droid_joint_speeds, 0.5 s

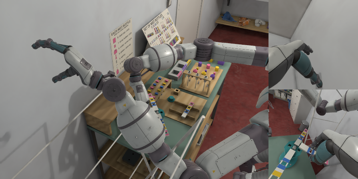R joints 115 -7 -83 54 119 -84 -73, 690 319 241, 0 -1 -100, -69 73 -1, 21, tips 22 38 153, 33 79 154, 9 78 155. L joints 83 56 -10 88 8 -29 33, 865 668 702, 91 37 -18, -20 0 -98, 119, tips 21 14 152, 30 -130 154, 6 -130 154. Torso joints 441. Camera 232 1080 1158, 42 -63 -65, -85 -53 -4

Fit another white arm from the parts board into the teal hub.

[0.00, -0.03, -0.01, -0.05, 0.01, -0.04, -0.06, 0.95, 0.000, 0.000, 0.000, 0.000, 0.000, 0.000, 0.000, 0.000, 0.000, 0.00, 0.00, 0.00, 0.00, 0.00, 0.00, 0.00, 0.00, 0.000, 0.000, 0.000, 0.000, 0.000, 0.000, 0.000, 0.000, 0.000, 0.000]
